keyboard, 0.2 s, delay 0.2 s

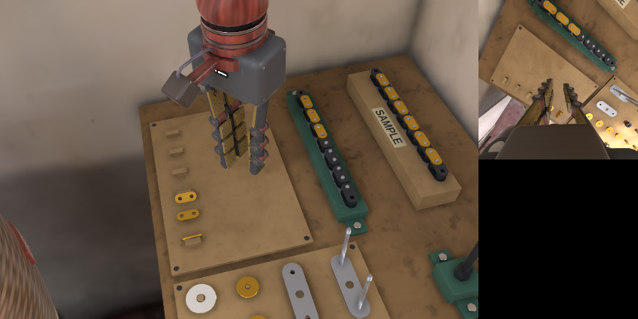R -18 448 388, 1 100 1, 79 0 -61, 23. Base. Camera 1281, -4 76 65, 100 6 0

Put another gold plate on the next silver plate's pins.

> a27 f8 s18 e14
